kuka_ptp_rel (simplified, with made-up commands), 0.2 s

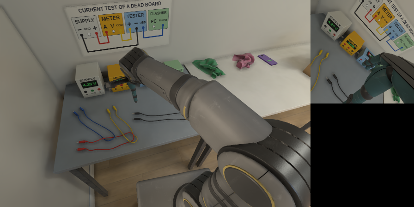R joints -22 -8 4 111 -21 46 36, 441 147 296, 0 0 -100, 100 0 0, 81, tips 13 -10 103, 18 89 104, 3 90 105. Torso joints 532. Base. Camera 16 145 701, 65 -12 -75, -18 -98 0

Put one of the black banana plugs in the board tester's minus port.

PTP_REL {A1 0.05, A2 0.52, A3 -0.11, A4 -0.37, A5 0.09, A6 -0.09, A7 -0.18}
SET_base({forward 11.8, left 0.0, turn_left 0.80})
